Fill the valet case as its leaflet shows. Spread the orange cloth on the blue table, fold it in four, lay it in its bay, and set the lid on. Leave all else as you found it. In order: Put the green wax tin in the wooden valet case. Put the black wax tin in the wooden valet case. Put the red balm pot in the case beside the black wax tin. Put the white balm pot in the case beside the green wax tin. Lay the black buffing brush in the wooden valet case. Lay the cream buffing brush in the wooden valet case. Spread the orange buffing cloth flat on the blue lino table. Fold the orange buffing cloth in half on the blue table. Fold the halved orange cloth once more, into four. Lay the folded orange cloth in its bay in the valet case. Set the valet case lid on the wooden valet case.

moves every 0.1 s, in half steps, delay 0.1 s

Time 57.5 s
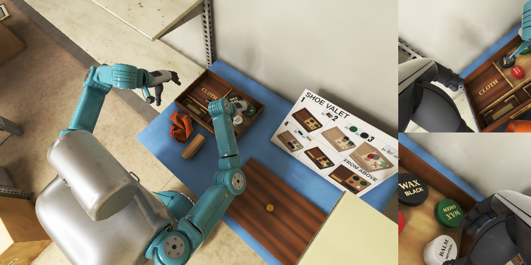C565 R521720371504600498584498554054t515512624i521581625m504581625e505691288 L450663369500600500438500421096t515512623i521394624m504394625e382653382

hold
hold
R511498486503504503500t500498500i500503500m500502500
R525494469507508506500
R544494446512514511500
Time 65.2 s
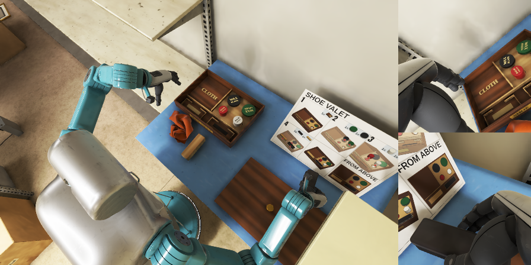C565 R583721288507578562585527456039t515519624i521573626m504575625e518709217 L450663369500600500438500421096t515512623i521394624m504394625e382653382

R429480575500460500500t501513498i500492498m500494499e508498522
R428480577500462500500e509496524
R429480575502462500500
R427482574502460502500
R425484574500460502500
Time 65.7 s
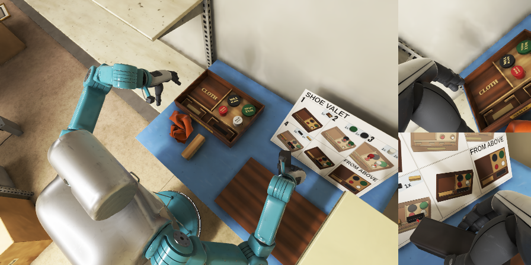C565 R561716310483578560596528491039t515519624i521572625m504574625e520709226 L450663369500600500438500421096t515512623i521394624m504394625e382653382

R425486574500462500500
R425488574502462500500
R425490574502462500500
R423492573500460500500
R423494573500460500500
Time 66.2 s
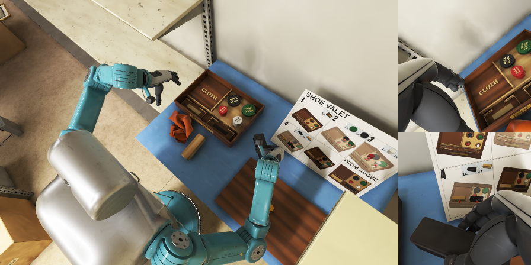C565 R540713329463579550593527525039t515519624i521572625m504574625e520710239 L450663369500600500438500421096t515512623i521394624m504394625e382653382

R421494573502462500500
R421496573502462500500
R421496573500462500500
R421496573500462502500
R421498573500462500500
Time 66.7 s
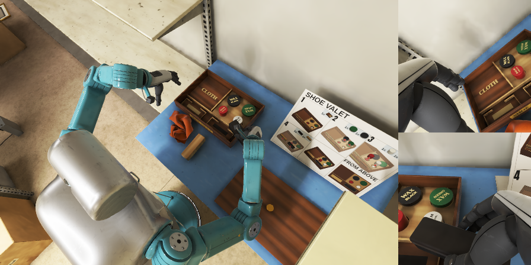C565 R518712348448578534578528556039t515519624i521572625m504574625e517708257 L450663369500600500438500421096t515512623i521394624m504394625e382653382

R426508568500466500500
R434522559502472500500
R447542548502482500500
R459558536
R472554525
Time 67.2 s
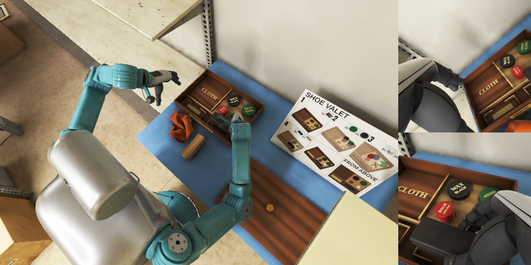C565 R502720362442578522565528571039t515519624i521572625m504574625e510708268 L450663369500600500438500421096t515512623i521394624m504394625e382653382

R483538515
R492520507
hold
R500500500
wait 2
R500502500
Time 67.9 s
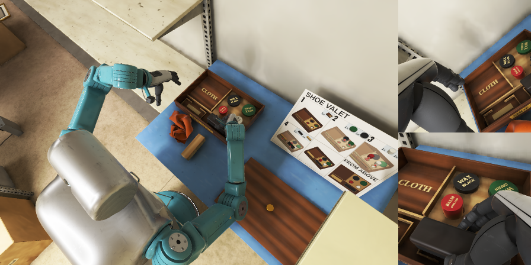C565 R500725364442578523565527571039t515519624i521572625m504574625e507711268 L450663369500600500438500421096t515512623i521394624m504394625e382653382

R500506500500500498500
R500510500
R500510500502500498500
R500510500502500498500
R500510500501498496500
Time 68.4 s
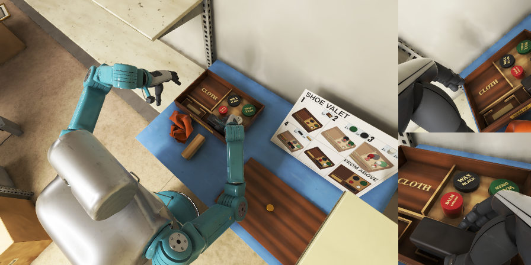C565 R500728364443579524565526571039t515519624i521572625m504574625e507712267 L450663369500600500438500421096t515512623i521394624m504394625e382653382

R500510500
R500510500
R500510500
R500510500
R500510500
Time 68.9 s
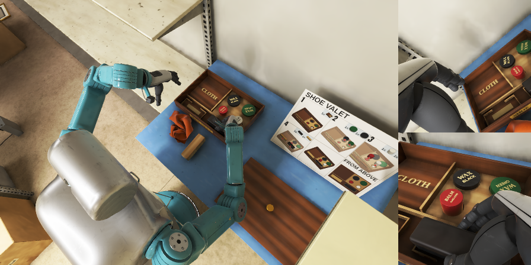C565 R500730364444580523565525572039t515519624i521572625m504574625e507712267 L450663369500600500438500421096t515512623i521394624m504394625e382653382

R500510500
R500512500
R500512500
R500508500
hold
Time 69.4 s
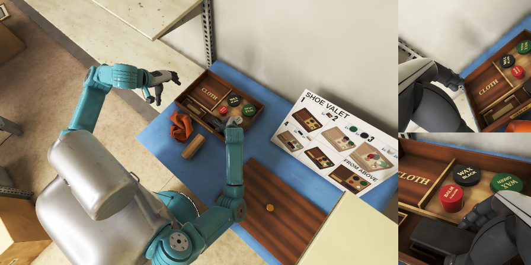C565 R500733364444580523565525572039t515519624i521572625m504574625e506713266 L450663369500600500438500421096t515512623i521394624m504394625e382653382

hold
Rt500507499i500497499m500497499
R502500500t499500500i500500501m500500501
R502500502t500499500i500501500m500501500
R502496502t500499500i500501500m500502500
R502484502t500499500i500502500m500503500
R502470500t500498500i500503500m500503500
R500454500e515482507
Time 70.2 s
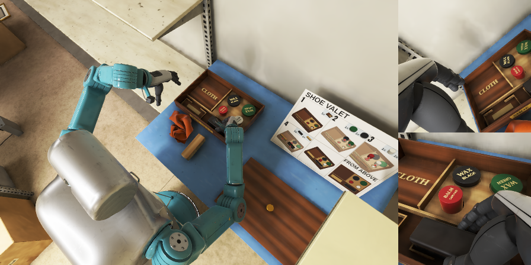C565 R500731365444580523565525572044t515517625i521575625m504577626e507712267 L450663369500600500438500421096t515512623i521394624m504394625e382653382

R500446500i500502500
R500452500500500500500
R500462500i500501500
R500478500m500499500
hold
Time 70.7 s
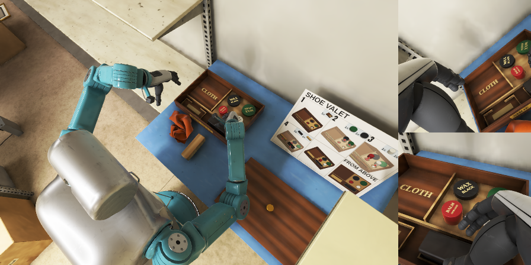C565 R500720364444580523565525572047t515515625i521577625m504578626e509708269 L450663369500600500438500421096t515512623i521394624m504394625e382653382

hold
Rt500501500
hold
R502496492502500498500 L500504498500504500500t500495501i500505501m500506500
R507488479505498497500 L503512495500508502500t500489501i500511501m500511500e491502502
R517474459507498495500 L506522489499516504500t500489501i500512501m500512500e485500503
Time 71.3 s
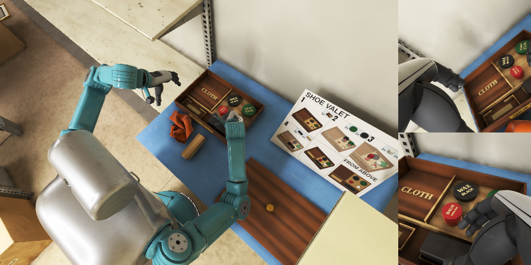C565 R501718363445580524565523572046t515516625i521578625m504578626e510708268 L450664369500600500436500423091t515507624i521401626m504400625e381653382

R526460436510496492500 L510534482501526504500t500487500i500512500m500512500e483500502
R529452420511496488500 L511544478499532504500t500489500i500511500m500512500e481502502
R531448413513494486500 L511548476499536506500i500505500m500503500e481510504
R533446411513494488500 L513550476499538506500t500498500i500500499m500501500
R533450415511494488500 L514552474499538506500t500497500i500502500m500501500
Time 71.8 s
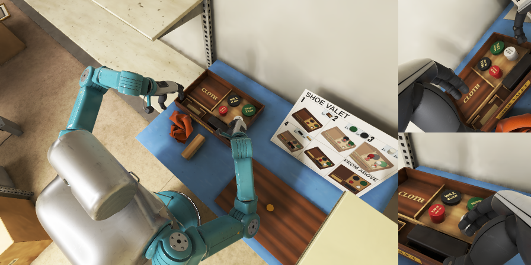C565 R508707345451582531564509576046t515516625i521578625m504578626e516709254 L453674364495600500419496442064t515492624i521414626m504412625e377654382

R527458430510494490500 L514552474499538506500t500486499i500510499m500507499
R519468451508496493500 L513550476499538506500t500499500i500502500m500502500
R510482472503498497500 L513550476498538508500m500501500
R504494489 L513552476498538508500
L514552474499538506500
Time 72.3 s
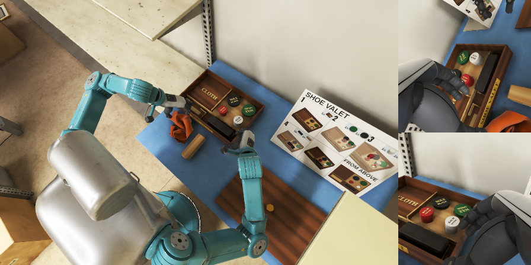C565 R513699332456583535562500578046t515516625i521578625m504578626e522707240 L456687357489599502404490473058t515489624i521417625m504416625e378662382

R500500500 L514550474499538506500e513538495
L512550474499536506500
L512550474499536506500
R500500500 L514550474499538506500
L514552474499538506500
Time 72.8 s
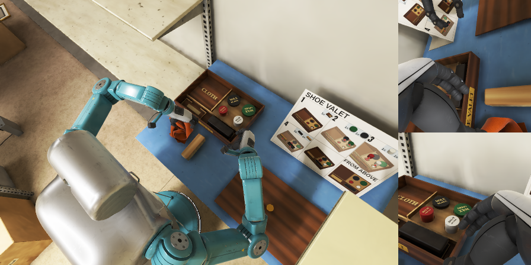C565 R513699331456583535562500578046t515516625i521578625m504578626e522707240 L459701350485599506401484507060t515491624i521416625m504416625e381671381

L514552474501538506500
L512550474501538506500
L512550474499538506500
L514550474499538506500
L511550476499536506500
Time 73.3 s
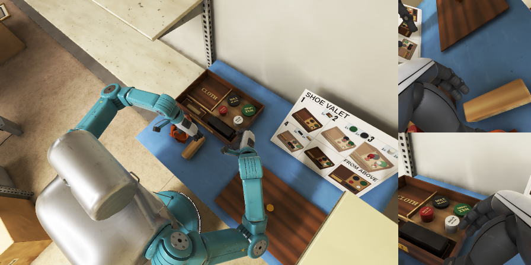C565 R513699331456583535562500578046t515516625i521578625m504578626e522707240 L463715343482598512413478543060t515491624i521416625m504416625e388679378

L511546476499532506500
L509538479499528506500
L507528487499520504500
L504516493500512502500
hold
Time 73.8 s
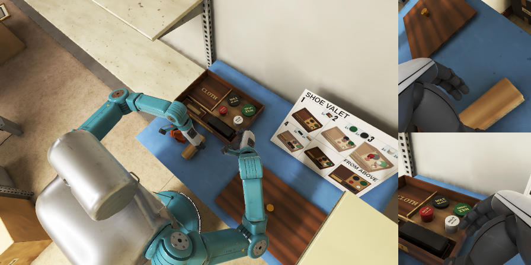C565 R513699331456583535562500578046t515516625i521578625m504578626e522707240 L465724339481597515425475562060t515491624i521416625m504416625e393683375

hold
hold
L500512500
L500526500
L500536500
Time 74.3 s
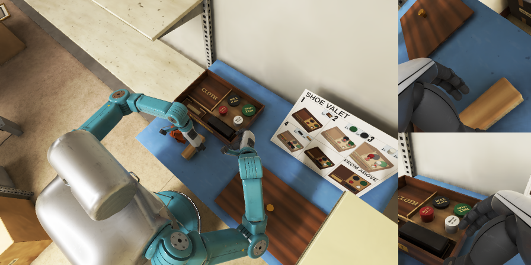C565 R513699331456583535562500578046t515516625i521578625m504578626e522707240 L465727339481597515425475562060t515491624i521416625m504416625e393685375

L502538500
L500536500
L500528500
L500516500
hold
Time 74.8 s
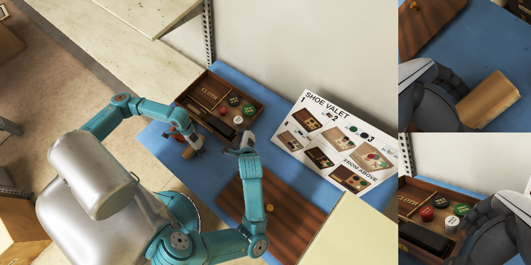C565 R513699331456583535562500578046t515516625i521578625m504578626e522707240 L465735339481597515425475562060t515491624i521416625m504416625e392689373

hold
Lt500497500i500503500m500503500
Lt500492500i500509500m500508500
Lt500488500i500512500m500512500
Lt500489500i500511500m500512500
Lt500499500i500501500m500501500
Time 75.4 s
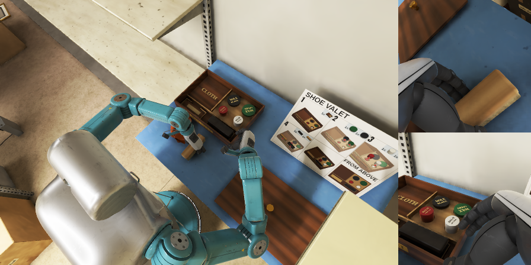C565 R513699331456583535562500578046t515516625i521578625m504578626e522707240 L465735339481597515425475562045t515484625i521424625m504423625e392689373

Lt500495499i500502499m500499499
Lt501489498i500505499m500500499
Lt501488498i500507499m500503499
Lt501488498i500509499m500506499
Li499510499
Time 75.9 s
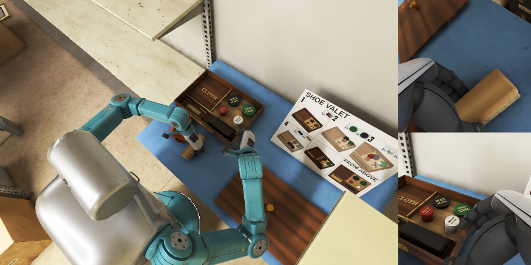C565 R513699331456583535562500578046t515516625i521578625m504578626e522707240 L465735339481597515425475562039t515480624i521426625m504426625e392689373

hold
Lt500488498
Li500509498
hold
L500492500
L500476500
L500450502
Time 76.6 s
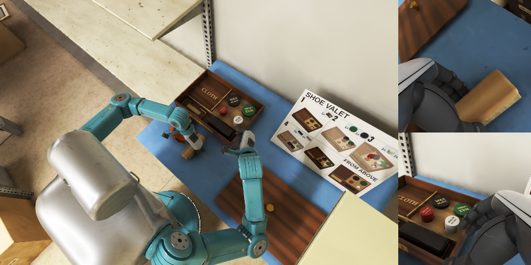C565 R513699331456583535562500578046t515516625i521578625m504578626e522707240 L465734339481597515425475562039t515480624i521427625m504426625e392688374

L501424504e507456514
L501416515500494500500
L501426525500484500500
L499446535500476500500
L500460539500468500500
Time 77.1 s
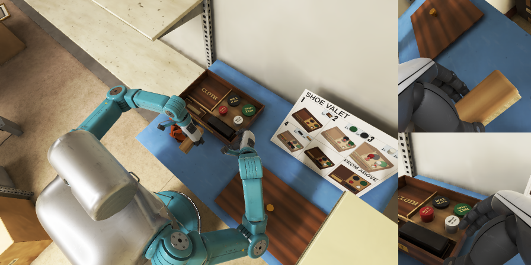C565 R513699331456583535562500578046t515516625i521578625m504578626e522707240 L465714343480597513419476554039t515480624i521427625m504426625e392678377

L501472543500464500500
L501476545500462500500
L500480549502462500500
L499482551502462500500
L501484551500462500500
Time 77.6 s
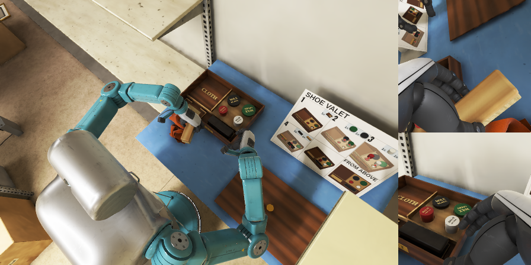C565 R513699331456583535562500578046t515516625i521578625m504578626e522707240 L465708355476597506406475524039t515480624i521427625m504426625e388674379

L499488551500462500500
L499492551500462500500
L500494549500464500500
L499498551502464500500
L499502551502462500500
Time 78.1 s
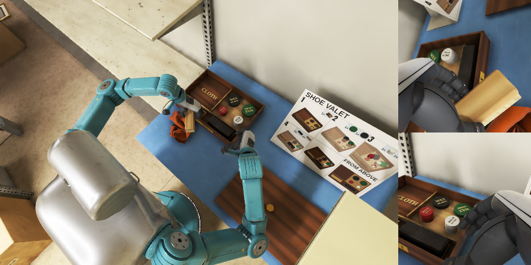C565 R513699331456583535562500578046t515516625i521578625m504578626e522707240 L465706367475597498403475494039t515480624i521427625m504426625e385673380

L499506551500462500500
L499508551500462500500
L499512551500462500500e493496503
L500516549502464500500e494496501
L500518549502464498500
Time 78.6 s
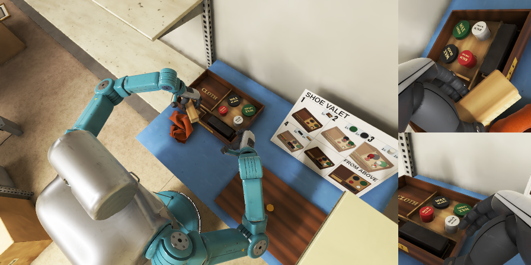C565 R513699331456583535562500578046t515516625i521578625m504578626e522707240 L465709382477597489412475459039t515480624i521427625m504426625e383672381

L498518549500462498500t502487498
L498522547500462500500
L499524543500462500500
L498536536502468500500
L500550531502478500500
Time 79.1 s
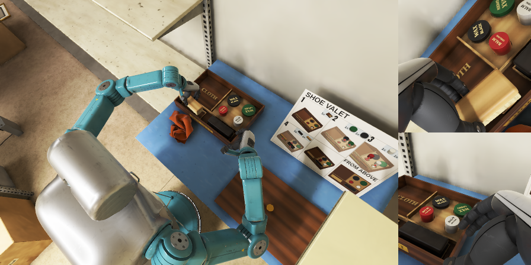C565 R513699331456583535562500578046t515516625i521578625m504578626e522707240 L465714392482597483429475434039t516480624i521427625m504426625e384673380

L499554522500490500500
L500546510500496500500
L500530502
L500514500
hold
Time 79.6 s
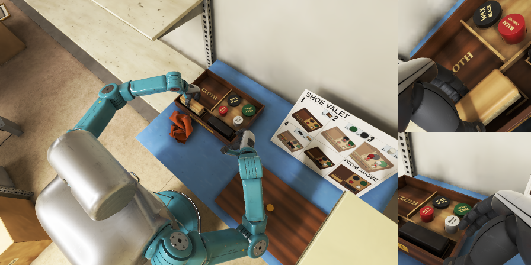C565 R513699331456583535562500578046t515516625i521578625m504578626e522707240 L464726396483597482435475429039t516480624i521427625m504426625e384679379

hold
hold
L500502500500500498500
L500506500
L500508500503502497500
L500510500503502497500
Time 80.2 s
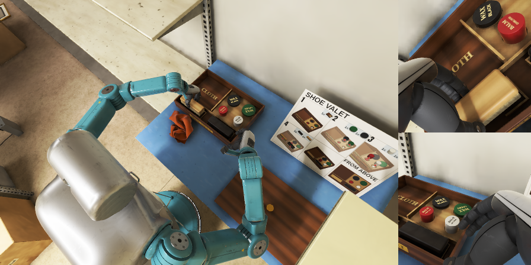C565 R513699331456583535562500578046t515516625i521578625m504578626e522707240 L465726396484597482434476429039t516480624i521427625m504426625e383679379

L498512500503502497500
L498512500503500497500
L500510500503500497500
L500510500
L500510500t500487498
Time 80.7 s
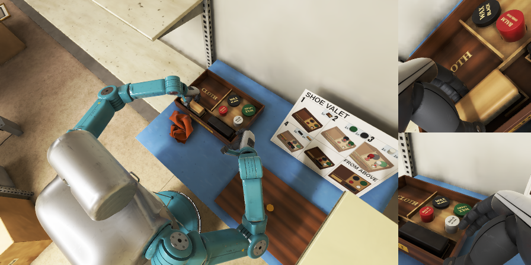C565 R513699331456583535562500578046t515516625i521578625m504578626e522707240 L465730396487598485433480429039t516480624i521427625m504427625e381682379

L500510500
L500510498
L500512498
L500510500e500498502
L500510500
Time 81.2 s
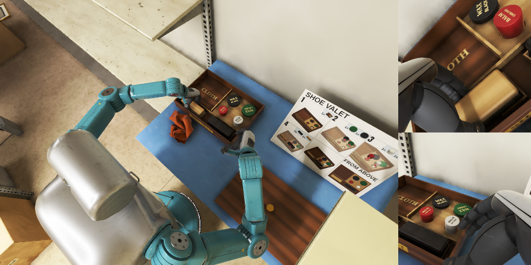C565 R513699331456583535562500578046t515516625i521578625m504578626e522707240 L464733396487598485433480429039t515481624i521427625m504426625e381683379

L500506502
L500504500
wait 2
Lt501491499i500507499m500503500
L502500500t500497500i500502500m500501500
L502500502t500501500i500499500m500499500
L502498502t500501500i500499500
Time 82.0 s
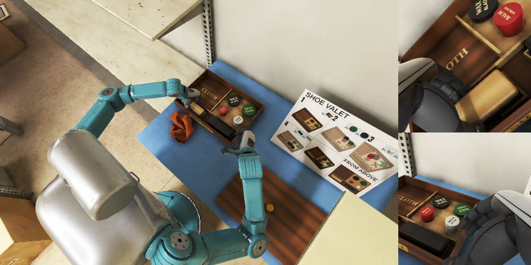C565 R513699331456583535562500578046t515516625i521578625m504578626e522707240 L465733396487598485433480429040t515481625i521427625m504426625e381682379

L502484502t500501500i500498500m500498500
L502468500t500502500i500497500m500497500
L500452500
L500444500i500498500
L500448500
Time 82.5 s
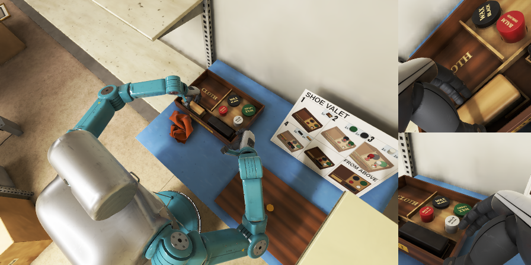C565 R513699331456583535562500578046t515516625i521578625m504578626e522707240 L465726397487598485433480429046t515484625i521423625m504423625e382679380

L500462500
L500478502
hold
hold
hold
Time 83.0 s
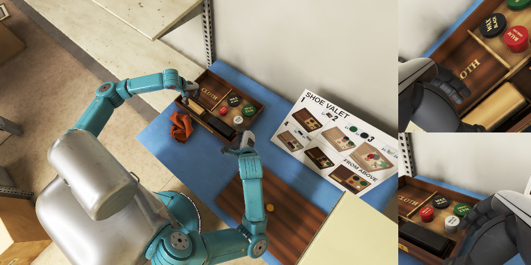C565 R513699331456583535562500578046t515516625i521578625m504578626e522707240 L465719397487598485433480429047t515484625i521423625m504423625e382677380

L496500499500506500500t500494500i500505500m500505500
L492500498500514498500
L484500499501522496500t500494500i500505500m500505500
L480500500501530494500t500495500i500505500m500505500
L475500501502536492500t500498500i500502500m500501500
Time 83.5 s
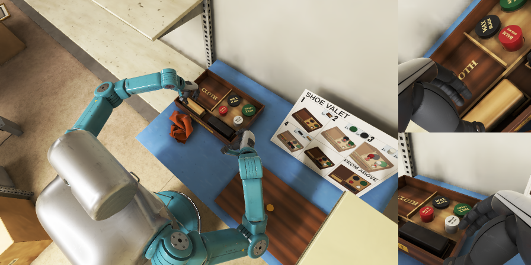C565 R513699331456583535562500578046t515516625i521578625m504578626e522707240 L463719396487598487424482437035t515478625i521428625m504428625e377677381

L474500498502538492500t500494498i500504499m500502499e456498505
L474500498501538494500t500498500i500502500m500501500
L474500498501538494500t500495499i500504499m500502500
L473500500502538492500t501492499i500506499m500503500
L471500500502538492500t500501500i500499500m500501500
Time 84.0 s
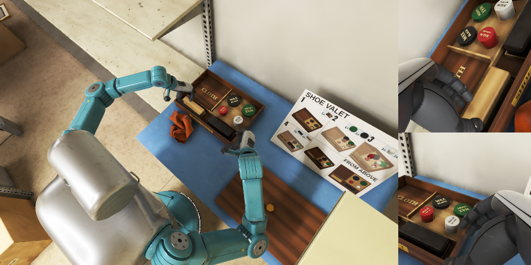C565 R513699331456583535562500578046t515516625i521578625m504578626e522707240 L457719396490599492408488463027t515474624i521433625m504431625e368677381

L469500500501538494500
L469500500501538494500
L471502500502538492500
L473504500502538492500
L473506500501538494500
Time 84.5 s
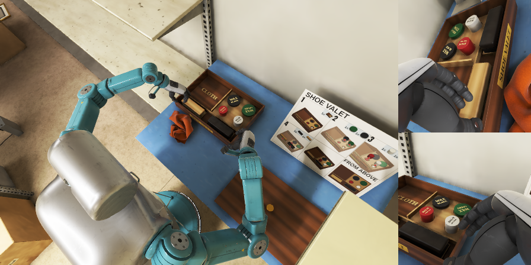C565 R513699331456583535562500578046t515516625i521578625m504578626e522707240 L449719396495600497400495497027t515474624i521432625m504432625e359679381

L475506501501538494500
L477508501501540494500
L479508502501540496500
L482508500500538498500
L484508501500538500500
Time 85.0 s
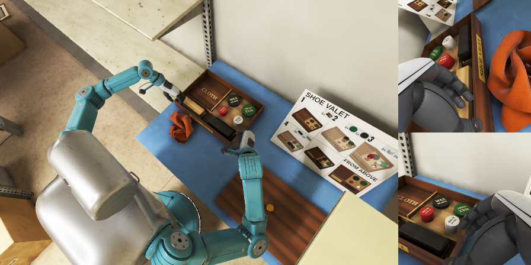C565 R513699331456583535562500578046t515516625i521578625m504578626e522707240 L443721397500600500406500535027t515474624i521432625m504432625e357681380

L485510501500540500500
L487510501500540500500
L487512501502538500500e524496503
L487512501502538500500e526494504
L485512501500540500500
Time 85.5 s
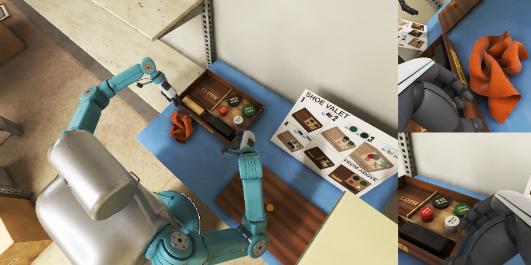C565 R513699331456583535562500578046t515516625i521578625m504578626e522707240 L439723397500600500422500563027t515474624i521432625m504432625e361681380

L485516501500540502500
L487516501500538502500
L487516501500538500500
L489516502500538500500
L491518502502534500500
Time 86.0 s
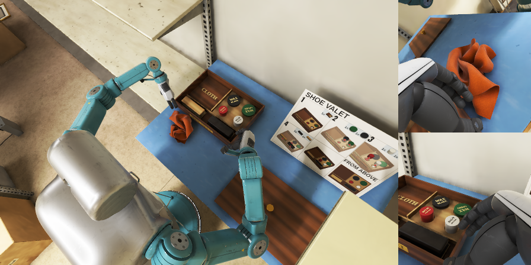C565 R513699331456583535562500578046t515516625i521578625m504578626e522707240 L435728397501600500452501588027t515474624i521432625m504432625e371681380

L492532500502522500500
L492546500500510502500
L497548497
L506540493
L511524486
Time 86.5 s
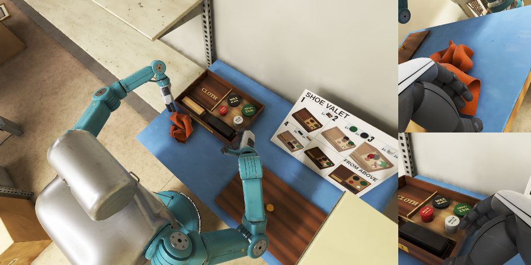C565 R513699331456583535562500578046t515516625i521578625m504578626e522707240 L434736397500600499465500594027t515474624i521432625m504432625e374684379

L514510481
L517502477
L517500477
L517500479e500498502
L514500481
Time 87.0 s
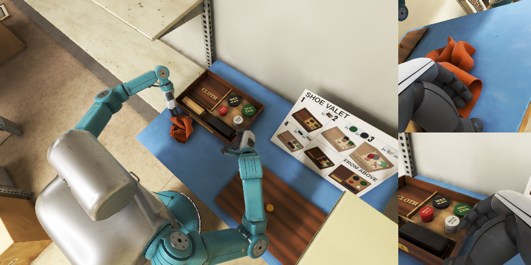C565 R513699331456583535562500578046t515516625i521578625m504578626e522707240 L437739392500600500465500594027t515474624i521432625m504432625e375687378

L508500490
hold
hold
hold
hold
L500490500497502497500t500496500i500504500m500505500
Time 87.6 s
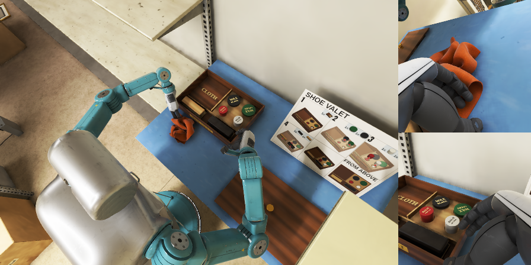C565 R513699331456583535562500578046t515516625i521578625m504578626e522707240 L439740390500600500465500594027t515474624i521432625m504432625e375686379

L500480500493502496500t500490500i500510500m500510500
L504478501491502496500t500492500i500509500m500508500
L509482498489502496500t500497500i500502500m500501500
L513488495489500496500i500501500m500501500
L516494491490500498500t500497500i500503500m500503500
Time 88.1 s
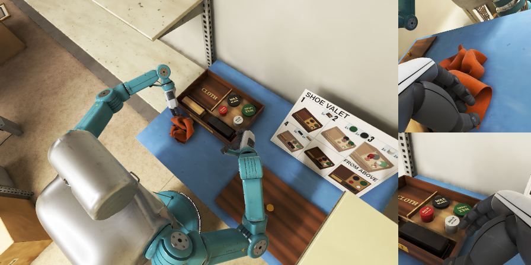C565 R513699331456583535562500578046t515516625i521578625m504578626e522707240 L441735389504600491466510594013t515467624i521439625m504439625e377686378

L516496491492502498500
L516498493493502496500t500498500i500501500m500501500
L509498496t500493498i499504498m500502499
Lt500499500i500501500m500501500
Lt500496499i500503500
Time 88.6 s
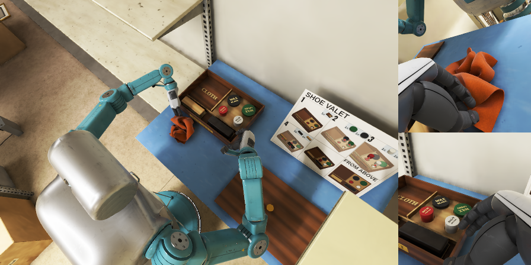C565 R513699331456583535562500578046t515516625i521578625m504578626e522707240 L444734387505599486467515593002t515461623i521445624m504443625e381686378

Lt501494498i500504499m500502499
Lt500502501i500499500m500500501
L500504502500496500500i500497501m500499501
L499512506500492500500
L498516510500492500500
